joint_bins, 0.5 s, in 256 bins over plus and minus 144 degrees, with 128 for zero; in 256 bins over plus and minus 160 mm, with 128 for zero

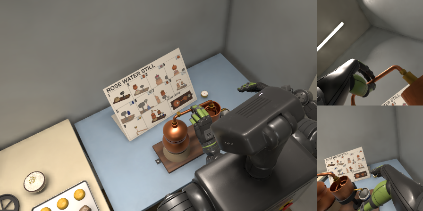R joints -33 40 30 121 89 -44 20, 373 -316 221, 27 78 -56, 96 -28 7, 96, tips 15 -12 123, 21 104 125, 4 106 125, -12 107 121, -28 104 102. L joints 8 3 -65 96 62 62 -86, 414 -79 283, 100 0 -3, -3 12 -99, 6, tips 15 -34 124, 23 -55 125, 6 -55 125, -10 -43 56, -22 -41 51. Torso joints 467. Base. Camera -156 312 1274, 54 -23 -81, -49 -87 -9

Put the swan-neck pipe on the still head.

128 128 128 128 128 128 128 255 128 128 128 128 128 128 128 128 128 128 128 128 128 128 128 128 128 128 128 128 128 128 36 126 149 135 130 115 132 128 118 131 128 128 128 128 128 128 128 128 128 128
